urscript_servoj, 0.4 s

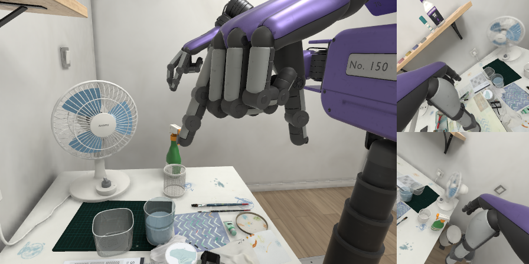R joints 90 60 -58 132 72 -99 65, 630 -349 1123, 0 0 -100, 100 -1 0, 168, tips 26 -18 216, 41 180 219, 11 183 219, -17 70 116, -38 68 104. L joints 101 47 -71 126 71 -98 74, 664 240 1129, 0 0 -100, -100 0 0, 122, tips 26 19 216, 27 -182 217, 11 -76 131, -17 -69 120, -37 -66 108. Torso joints 403. Camera 816 568 1247, -21 -92 -33, -98 19 7
servoj([1.5781, 1.0497, -1.0086, 2.2983, 1.2547, -1.7281, 1.1319]) # right
rq_move(0) # right
set_thumb([0.026, -0.018, 0.216]) # right
set_index([0.041, 0.180, 0.219]) # right
set_middle([0.011, 0.183, 0.219]) # right
set_ring([-0.017, 0.070, 0.116]) # right
set_little([-0.038, 0.068, 0.104]) # right
servoj([1.7625, 0.8205, -1.2395, 2.1965, 1.2308, -1.7184, 1.2894]) # left
rq_move(70) # left
set_thumb([0.026, 0.019, 0.216]) # left
set_index([0.027, -0.182, 0.217]) # left
set_middle([0.011, -0.076, 0.131]) # left
set_ring([-0.017, -0.069, 0.120]) # left
set_little([-0.037, -0.066, 0.108]) # left
set_torso([0.403])

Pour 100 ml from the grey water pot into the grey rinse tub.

servoj([1.5245, 0.9920, -1.0250, 2.3356, 1.1515, -1.7045, 1.3140]) # right
rq_move(12) # right
set_thumb([0.026, -0.011, 0.218]) # right
set_index([0.041, 0.175, 0.220]) # right
set_middle([0.011, 0.176, 0.219]) # right
set_little([-0.037, 0.069, 0.105]) # right
set_middle([0.010, -0.076, 0.131]) # left
set_ring([-0.017, -0.070, 0.116]) # left
set_little([-0.037, -0.068, 0.105]) # left
